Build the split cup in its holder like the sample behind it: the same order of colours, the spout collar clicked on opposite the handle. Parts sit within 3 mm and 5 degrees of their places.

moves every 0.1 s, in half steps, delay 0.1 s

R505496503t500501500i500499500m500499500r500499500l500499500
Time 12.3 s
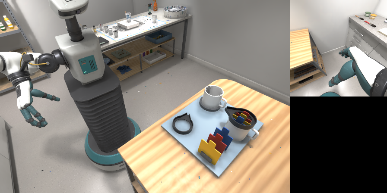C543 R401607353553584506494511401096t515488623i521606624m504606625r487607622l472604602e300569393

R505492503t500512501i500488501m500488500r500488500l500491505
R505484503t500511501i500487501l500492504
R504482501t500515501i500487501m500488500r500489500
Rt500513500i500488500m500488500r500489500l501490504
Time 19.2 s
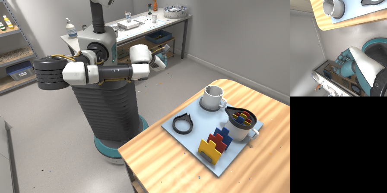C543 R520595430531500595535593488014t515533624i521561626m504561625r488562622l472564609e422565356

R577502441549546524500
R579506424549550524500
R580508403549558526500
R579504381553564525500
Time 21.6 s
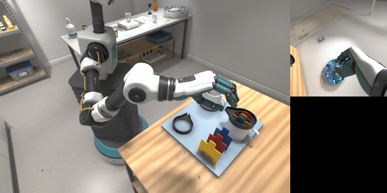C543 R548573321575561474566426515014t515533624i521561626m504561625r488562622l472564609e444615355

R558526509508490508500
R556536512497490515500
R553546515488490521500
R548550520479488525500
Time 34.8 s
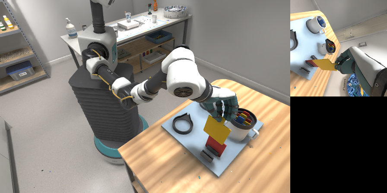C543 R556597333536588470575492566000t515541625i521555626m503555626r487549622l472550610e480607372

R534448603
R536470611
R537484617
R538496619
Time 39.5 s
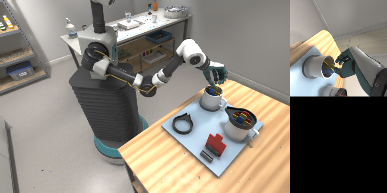C543 R580620402537587468573494568016t515531624i521562626m504562626r487561622l472562610e497635420

R481468435
R476472415502502500500
R471482400
R470496396
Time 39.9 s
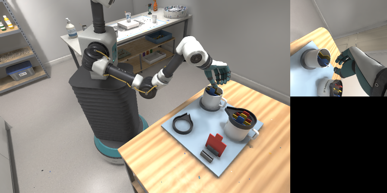C543 R577614390537588468574494567015t515532624i521562626m504562626r487562622l472564610e497630410

R469504394
R470506396502502502500
R470504396
R470504396
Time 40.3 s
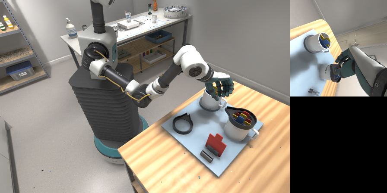C543 R572615369536588469574493567015t515532624i521562626m504562626r487562622l472564610e489628392

R470504396
R470506396502502500500
R471506400
R474508412
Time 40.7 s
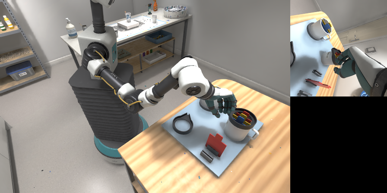C543 R566617348535589470575493566015t515532624i521562626m504562626r487562622l472564610e482623379

R481512437500500500500
R488516464
R494510485
R495504497
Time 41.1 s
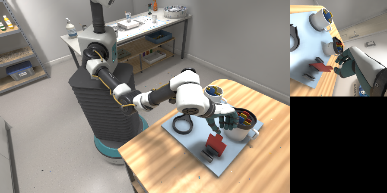C543 R562620333535589471575492566015t515532624i521562626m504562626r487562622l472564610e478619373

R498498500
hold
hold
hold
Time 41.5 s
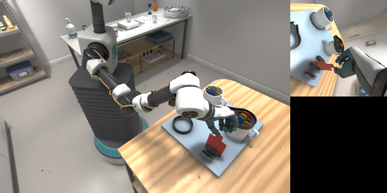C543 R562621332535589470575492566015t515532624i521562626m504562626r487562622l472564610e477619373

R497508503
R497522503
R497530503
R498526502t500504500i500493499m500494499r500495500l500494500
R498514502
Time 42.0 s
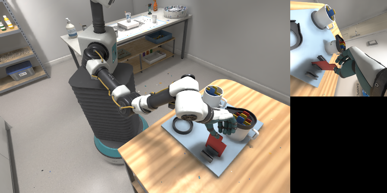C543 R562625332535589470575492566015t515532624i521562626m504562626r487562622l472564610e476622373

R499506504r500495500l500493500
R497498505t500504500i500495500m500496500r500495500l501493499
Rm500496500r500495500
Rt500504500i500496500m500496500r500495500
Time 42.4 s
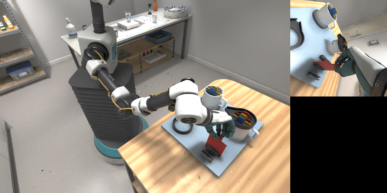C543 R562627333535589470575492566004t515536624i521555625m504556625r487556622l472556610e475623373

Rt500501500i500499500m500498500r500495500l500498500
Rt501504499i499498499m500501500r500496500l500497500
Rt501507497i499497498m500500499
hold
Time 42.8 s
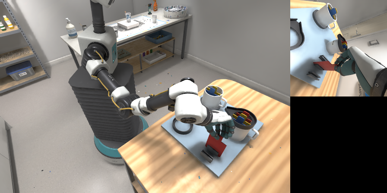C543 R562627333535589470575492566001t515537624i521553626m504553625r487550622l472552609e475623373

R498482502t501507498i500495499m500497499r500498500l500498500
R498458502t500506499
R502428510
R512406524
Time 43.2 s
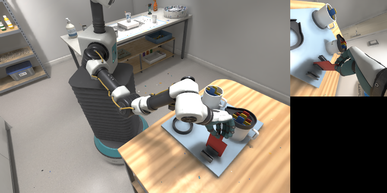C543 R562625332535589470575492566000t515539624i521553626m504553625r487548622l472549609e476621373

R524398542
R539402561
R544412574500498500500
R546420584
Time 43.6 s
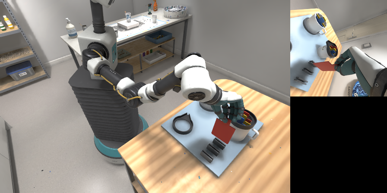C543 R567607339535589471575492566000t515538624i521552626m504553625r487547622l472549609e486610379

R542428593
R538442602
R529458610498498500500
R523474618
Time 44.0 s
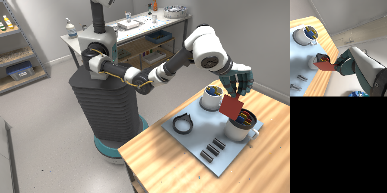C543 R576593356535589471574492566000t515538624i521552626m504553625r487547622l472549609e496601390

R518486621500498500500
R514494624
R514496622
R512496624500498500500
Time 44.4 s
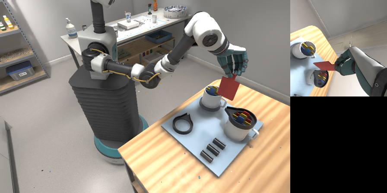C543 R580590380536589471574492567000t515538624i521552626m504553625r487547622l472549609e502605403

R511508612
R509528590
R505542558
R502544528
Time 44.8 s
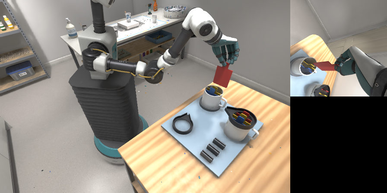C543 R583592402536589471573492568000t515538624i521552626m504553625r487547622l472549609e505610418

R500532508
R498518502
hold
hold
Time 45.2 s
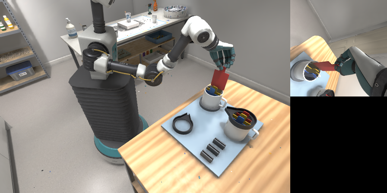C543 R584600405536589471573492568000t515538624i521552626m504553625r487547622l472549609e504617421

R497496503
hold
hold
R497502507500502500500
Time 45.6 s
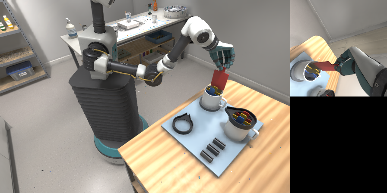C543 R584600405536589471573492568000t515538624i521552626m504553625r487547622l472549609e504617421

R496508511500504500500
R496516511500504500500
R497520505
R500530498502502502500
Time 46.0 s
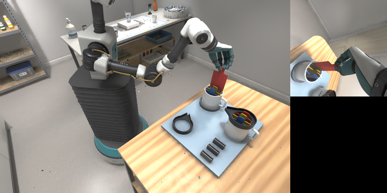C543 R583602406535589471574492566000t515538624i521552626m504553625r487547622l472549609e504619423

R499538496
R500550498502500502500
R500558500
R498564502502500502500
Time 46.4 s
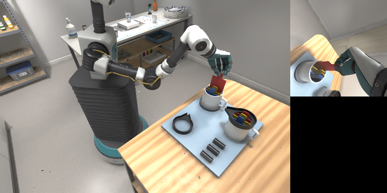C543 R583610405534590472575492566000t515538624i521552626m504553625r487547622l472549609e502625422

R498566502
R498554502
R498536502t500505498i500497498m500499499
Rt500502500i500499500m500499500
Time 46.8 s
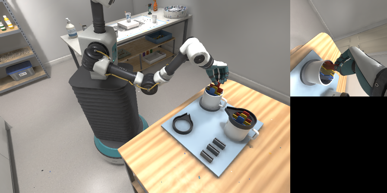C543 R584623405534590473575492566000t515538624i521552626m504553625r487547622l472549609e498633422

R499498504t500499500i500501500m500501500r500501500l500501500
Rt500497500i500503500m500503500r500504500l500504500
Rt500497500i500503500m500504500
Ri500503500m500503500
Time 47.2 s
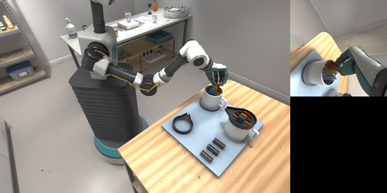C543 R584625405534590473575492566002t515537625i521554626m504555625r487548622l473550609e498635422

Rt500498500
R498496502t500498500
R498492502t500497500
R499486504
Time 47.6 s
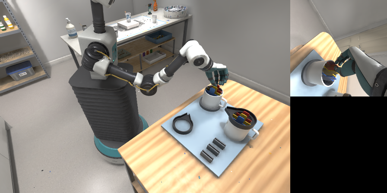C543 R584625405534590473575492566007t515535624i521556626m504558625r487551622l472553609e498635422

R499472504t500494500i500506500m500504500r500509499l500510500
R501458506t500496500i500505500
R501452504t500499500r500509500l500508500
R499458504l500504500
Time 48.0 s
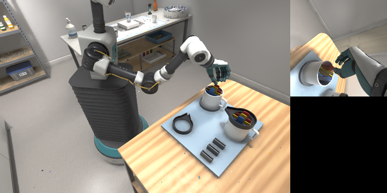C543 R584619406534590473575492566016t514530624i521561626m504561625r487559621l472561609e499632423

R498470502t501502500
hold
Rt500501500
hold
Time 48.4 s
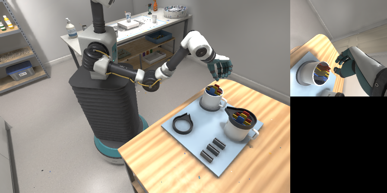C543 R584615406534590473575492566014t515532624i521561626m504561625r487561622l472564609e501627422

hold
Rt500498500i500504500m500501500
Rt500483503i500522501m500512502r500505501l500501500
Rt499459499i500546494m499536499r500519502l498512501
Rt499443488i500558484m500554491r500546496l496530497
Rt500449481i499542484m500554482r500555488l494548485
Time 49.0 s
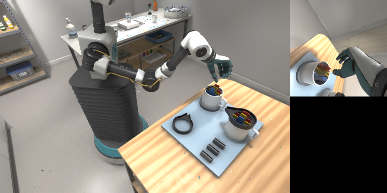C543 R584615406534590473575492566048t515516627i521583627m504575627r487568623l472567609e501627422

Rt500468481i500526485r501546483l498545478
R497494503t501486489m500517490r501525487l501530479
Ri500505496m500506496r500512492l503513487
Rr500506496l502506493
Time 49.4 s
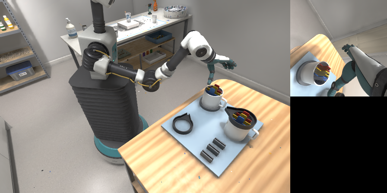C543 R584615406534590473575492566096t515465607i521628608m504628610r488625609l468619590e501627422

R493492497500504498500t500507507i500488510m500488510r500489509l503491509
R483484489498512500500t500512509m500488510r500488510l502492509
R470478478498522500500t500512509i500488510m500487510r500487510l502490510
R460476470497530503500t500510506i500494504r500494504l501495504
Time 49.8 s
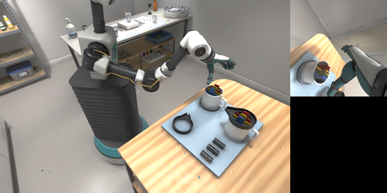C543 R583614405533590472577492563096t515469612i521621614m504622616r488621613l471617592e501628422

R453486466497536503500i500495503m500496502
R451498464497540503500i500498501m500499500
R452510462497540503500t500495497i500496502m500498501
R452516462497540503500t500493496i500499501m500499501
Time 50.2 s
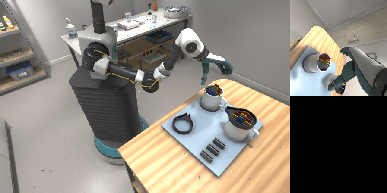C543 R574612398524590463590494544096t515479619i521614619m504615620r488615617l472612596e500630423

R452520462497540503500t500500501
R450522462497542503500t500504502i500499500
R452522462497540503500t500508503i500497501m500498500
R452524462497540503500t500502500i500501499m500500499
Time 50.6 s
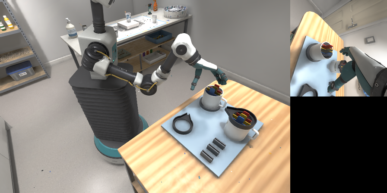C543 R565616389511589457598496517096t515477618i521613620m504614621r488615617l472612596e497636424

R452522462497540503500t500501500i500502499
R452522462497540505500t500499500m500501500
R452522462495538505500
R454524459495540503500
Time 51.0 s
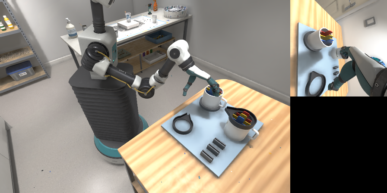C543 R555621381497589454599498490096t515480619i521613620m504614620r488615617l472612596e494642424

R454530459497540503500
R451538458497540503500
R452554460497536503500
R457572465497532503500
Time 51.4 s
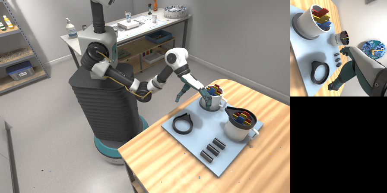C543 R545628372483588455593499463096t515480619i521614619m504614621r488615617l472612596e489647420

R467574473498522502500
R478560485498512502500
R488536494
R496516501
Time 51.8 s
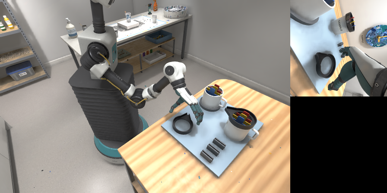C543 R538642366474587457586500448096t515480619i521614619m504614621r488615617l472612596e480656417

R498504502
hold
hold
hold
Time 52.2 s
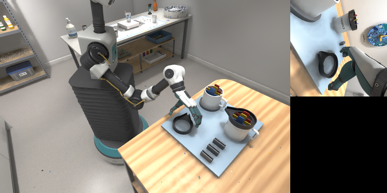C543 R537644366474586457586500448096t515480619i521614619m504614621r488615617l472612596e479658418

R498512502
R498528502
R498538502
R498532502t500505503i500496503m500495503r500494503l500495504
R498522502
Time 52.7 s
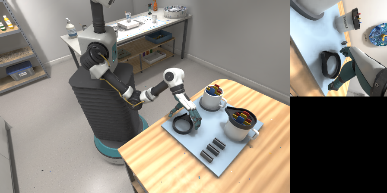C543 R537649366474586457585500448096t515480619i521614619m504614621r488615617l472612596e476660418

Rt500506503i500495503m500495503r500495503l500495504
R498500502t500506501i500496501m500499500r500497502l500497502
Rt500518504i500490503m500495501
Rt500507502i500490502m500490501r500490501l500491505
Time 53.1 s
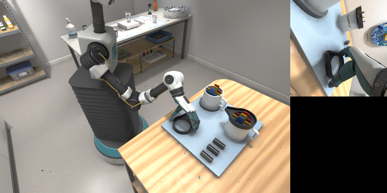C543 R537653366474586457586500448096t515486622i521608623m504609624r488609620l472607601e474661418

Rt500504501i500492502m500489501r500487501
Rt500490497i500505498m500493501r500493500
Rt500506501i500491502m500498501r500494500l500496502
Rt501531503i499479503m500494501
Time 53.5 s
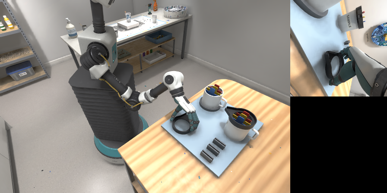C543 R537653366474586457586500448096t515490623i521602624m504600625r488598622l472598605e474661418

Rt502551499i499466502m500487500l500498501
Rt503552497i499468501m500483500
Rt502551498i499463498m501477498r500496500l500496502
Rt502550499r500493500l500494502
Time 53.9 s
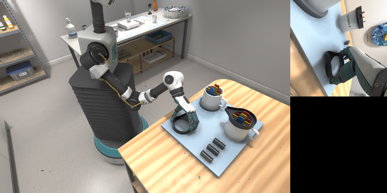C543 R537653366474586457586500448091t515494624i521600625m503600625r488595622l472596607e474661418

Rt502549500i499464499m501478499
R498496502i499466499m501480499
R498492502t503550500i499468499r500494500
R499472504t503554499i499466499
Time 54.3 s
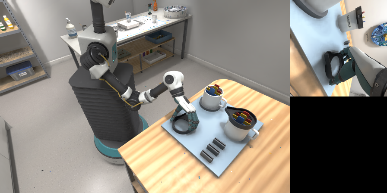C543 R537652366474586457586500448092t514491624i521598625m504599625r488589622l472590609e474661418

R503448505500496498500t503557498i499464499m501479499r500493500
R514428515500484498500t503558497i499464498
R524420525500470500500t503559497
R530424534500462500500i499463498
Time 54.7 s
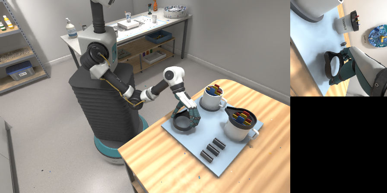C543 R539645367476587456588500452092t515491624i521598625m504598625r488589622l472590609e479658418

R533430536500460500500
R533436536500460500500
R534438533500460500500
R537442535500460498500
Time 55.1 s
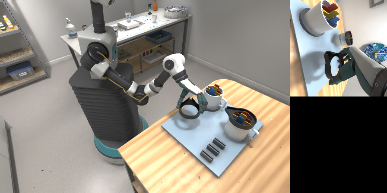C543 R546631373488587451597501477092t515491624i521598625m504598625r487589622l472590609e487650420

R538450539500460500500
R540458540500460500500
R542464542500460500500
R544470541502460498500
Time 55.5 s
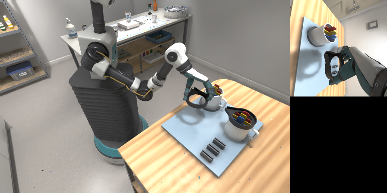C543 R554622380502586450600501504092t515491624i521598625m504598625r487589622l472590609e493643421

R545478543502460498500
R547486545500460500500t501558497r501493500
R550490548500460500500
R552494549500460500500
